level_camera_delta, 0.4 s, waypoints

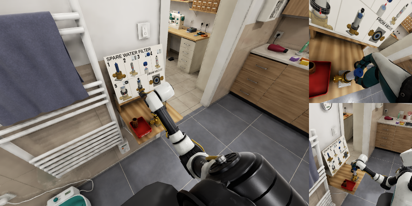R 26 531 528, -1 100 0, -5 0 100, 25, tips 15 26 124, 24 66 125, 6 66 125, -10 43 57, -22 41 52. Base. Head -35 43. Camera 684, 1 69 72, 100 -1 0

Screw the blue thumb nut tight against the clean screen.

R500500500499527500484t503519495i498491498m500491496r500500500l500500500 B500500500
